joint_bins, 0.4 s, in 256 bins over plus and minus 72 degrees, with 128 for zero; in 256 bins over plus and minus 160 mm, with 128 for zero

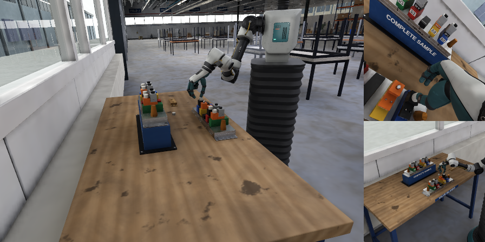R joints 21 17 97 -14 -96 53, 485 -416 1003, 0 0 -100, 50 -87 0, 24, tips 15 27 124, 24 66 125, 6 67 126, -10 40 66, -21 39 59. Torso joints 448. Base. Camera 1619 -142 1327, -88 -29 -37, -29 96 -4

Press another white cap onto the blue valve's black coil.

127 128 127 128 130 129 65 128 128 128 128 128 128 128 128 128 128 128 128 128 128 128 128 128 128 128
